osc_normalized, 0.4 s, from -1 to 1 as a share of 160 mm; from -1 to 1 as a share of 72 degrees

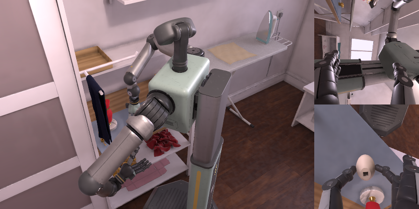R 394 -135 816, -1 3 -100, -27 96 3, 42, tips 0 -33 145, 23 89 140, 0 27 146, -23 90 139. L 195 140 865, -32 -90 30, 19 25 95, 126, tips 0 76 145, 23 -74 147, 0 -74 147, -23 -74 147. Base. Camera -319 948 2004, 35 -69 -63, -90 -44 -2

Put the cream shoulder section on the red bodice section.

[0.147, 0.048, 0.451, 0.005, 0.000, 0.174, 0.56, 0.000, 0.000, 0.000, 0.000, -0.028, 0.014, 0.000, 0.000, 0.000, 0.000, -0.037, 0.022, 0.000, 0.000, 0.000, 0.000, 0.000, 0.000, -1.00, 0.000, 0.000, 0.000, 0.000, 0.000, 0.000, 0.000, 0.000, 0.000, 0.000, 0.000, 0.000, 0.000, 0.000, 0.000]
